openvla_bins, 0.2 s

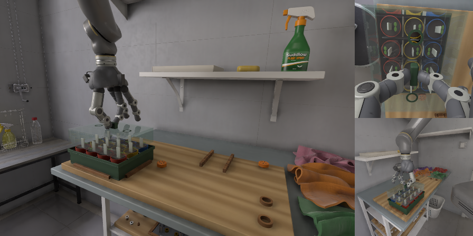R -217 10 587, 0 97 25, 46 -22 86, 7, tips 0 -16 175, 30 100 174, 0 15 177, -30 94 176. Base. Camera 294, 3 -98 -19

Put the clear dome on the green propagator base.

126 131 128 132 131 121 0 128 128 128 128 128 128 128 128 128 128 128 128 128 128 128
